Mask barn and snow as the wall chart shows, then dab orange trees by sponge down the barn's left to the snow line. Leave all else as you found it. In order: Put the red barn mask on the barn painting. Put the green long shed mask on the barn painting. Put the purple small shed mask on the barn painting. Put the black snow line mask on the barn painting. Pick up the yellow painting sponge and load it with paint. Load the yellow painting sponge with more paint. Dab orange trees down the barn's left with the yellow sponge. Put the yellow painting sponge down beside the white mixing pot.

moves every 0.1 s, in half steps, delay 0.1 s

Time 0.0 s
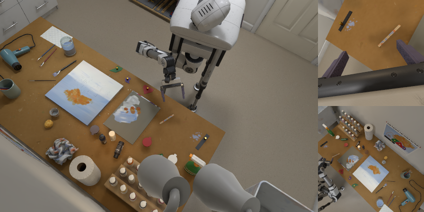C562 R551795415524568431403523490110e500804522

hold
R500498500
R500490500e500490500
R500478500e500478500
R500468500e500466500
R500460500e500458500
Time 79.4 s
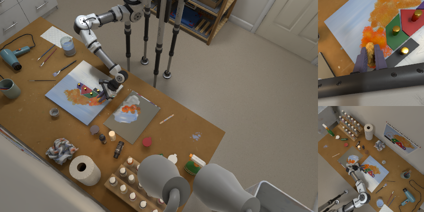C562 R433818422437571469455500589016e413738498

R499476504e499478508
R488472523e490470523
R480480537
R483502534
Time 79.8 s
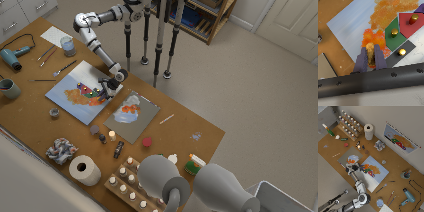C562 R432814425437571469455500589016e411733502

R492520513
R500530502
R500524498
R500514500
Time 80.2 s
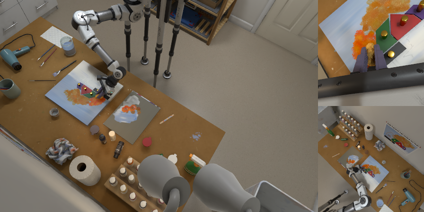C562 R430818427437571469455500589016e410735502

hold
hold
hold
R494486497500498500500
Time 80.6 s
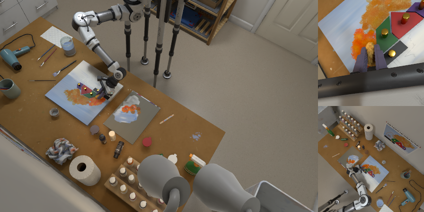C562 R430818427437571468455500589016e410735502

R483466489500494500500
R462454472500490500500
R440454456500488500500
R422466443500488500500
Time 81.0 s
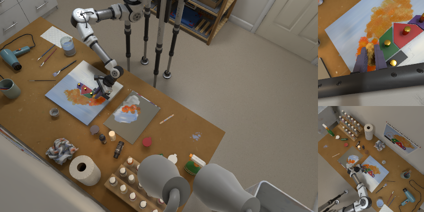C562 R424811423439571465450500587016e408731507

R412476438500486500500e488492523
R409486433498484500500e489500517
R409492433498484500500
R409500435498486500500
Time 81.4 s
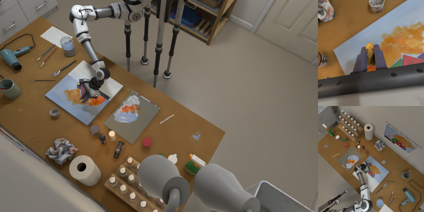C562 R406808410443571459442500581016e406731510

R409504435500486500500
R409506435500484500500
R409508433498484500500
R409514435498486500500
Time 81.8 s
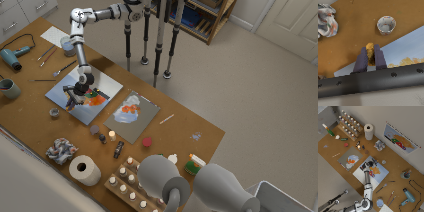C562 R388809396447571454434500575016e406737508

R413518436498486500500e513542468
R420520439500486502500
R427524446500486502500
R438530454500488500500
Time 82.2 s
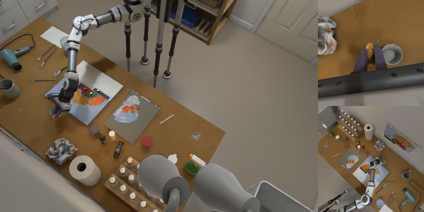C562 R371812384452571449427500569016e409747501

R447534462498490500500
R464538470498492500500
R476540482498494502500
R488536488
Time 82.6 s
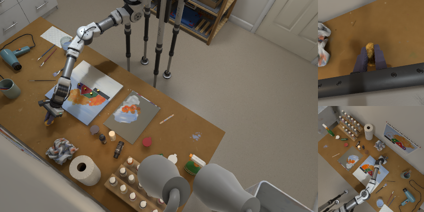C562 R363820378455571446423500564016e414757495

R493528493500496500500
R499516496
R500508500
hold
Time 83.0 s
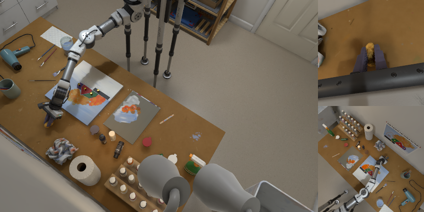C562 R362823377456571445422500563016e415760493

hold
hold
R502506500500500500540
R502506500500500500540
R502504500500500500540
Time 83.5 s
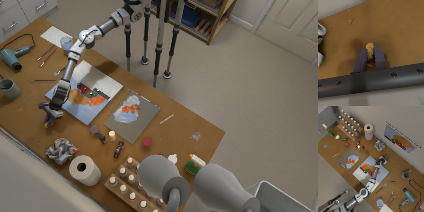C562 R362823378456571445422500563016e415760493

R502504500502500500540
R500504500502500500540
R500502500500500500533
R500500500
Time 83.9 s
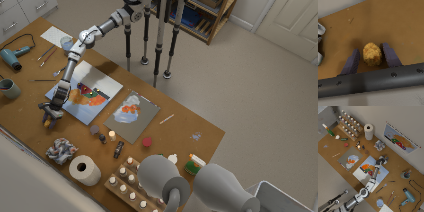C562 R362823378456571445422500563067e415760493

hold
R504490503
R507470507
R512446514
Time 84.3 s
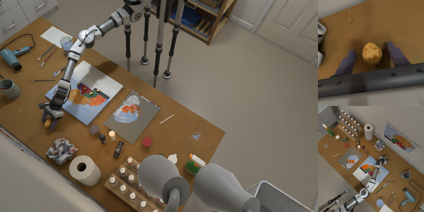C562 R362821378456571445422500563071e414758495

R521428523
R531424535500500500539
R539426548
R544436555
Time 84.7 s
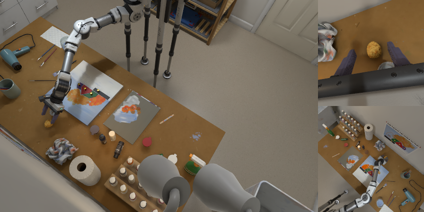C562 R368807385455570445422500563080e407745504

R546446556
R545456551e484440550
R539464548
R534470542
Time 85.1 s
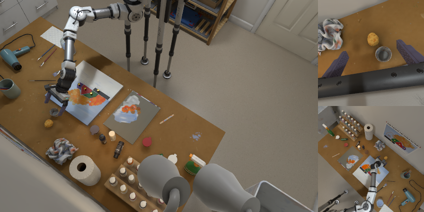C562 R377797395455570445422500563110e403733515

R529476537502500498500
R521482523
R510490512
hold
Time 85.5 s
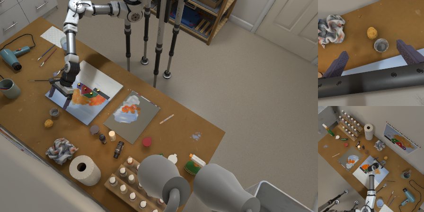C562 R381793401455571445422500563110e402728520

hold
hold
hold
hold
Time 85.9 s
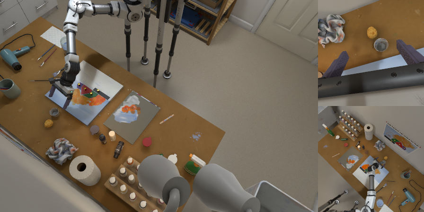C562 R381793401456571445422500563110e402728520

hold
hold
hold
hold
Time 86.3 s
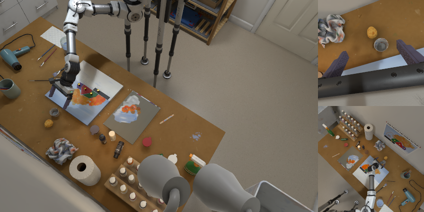C562 R381793401456571445422500563110e402728520

done
